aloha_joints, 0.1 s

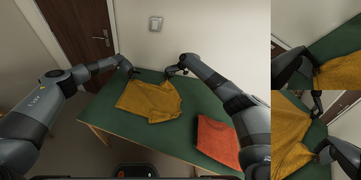R joints 56 51 -42 67 89 -64 -45, 719 -268 59, 10 -7 -99, 51 86 0, 0, tips 18 42 122, 24 57 123, 6 52 125, -13 51 121. L joints 81 32 -79 54 -118 46 -135, 746 22 40, 11 -1 -99, -99 11 -11, 0, tips 16 -32 124, 24 -48 124, 6 -48 125, -13 -47 121. Torso joints 529. Base. Head 0 46. Camera 131 0 525, 70 0 -72, 0 -100 0
[1.412, 0.557, -1.383, 0.943, -2.057, 0.806, -2.357, 0.00, 0.016, -0.032, 0.124, 0.024, -0.048, 0.124, 0.006, -0.048, 0.125, -0.013, -0.047, 0.121, 0.985, 0.884, -0.728, 1.175, 1.552, -1.119, -0.778, 0.00, 0.018, 0.042, 0.122, 0.024, 0.057, 0.123, 0.006, 0.052, 0.125, -0.013, 0.051, 0.121, 0.529, 0.000, 0.000, 0.000, 0.001, 0.800]

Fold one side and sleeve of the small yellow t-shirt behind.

[1.423, 0.581, -1.388, 0.980, -2.082, 0.803, -2.325, 0.00, 0.020, -0.062, 0.112, 0.022, -0.032, 0.116, 0.006, -0.039, 0.120, -0.013, -0.047, 0.121, 0.993, 0.911, -0.720, 1.223, 1.532, -1.123, -0.728, 0.00, 0.021, 0.066, 0.111, 0.024, 0.048, 0.119, 0.006, 0.042, 0.120, -0.013, 0.051, 0.121, 0.529, 0.000, 0.000, 0.000, -0.001, 0.799]
